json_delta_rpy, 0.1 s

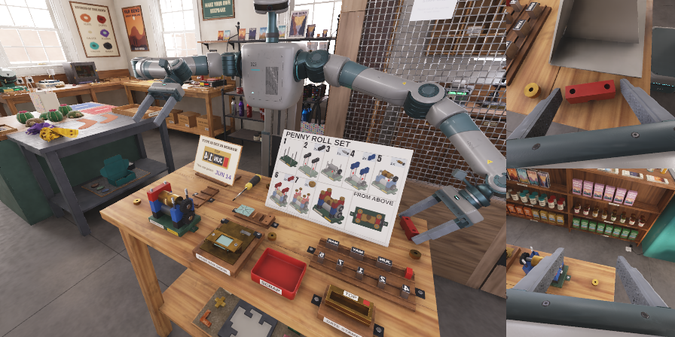R 675 -177 319, 82 8 -57, 10 -100 0, 93. L 425 699 23, 23 -66 -72, -94 -33 0, 104. Base. Camera 1173 557 538, -76 -46 -46, -51 86 -1

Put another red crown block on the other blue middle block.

{"right": {"position": {"x": -0.1, "y": 0.4, "z": -0.2}}}
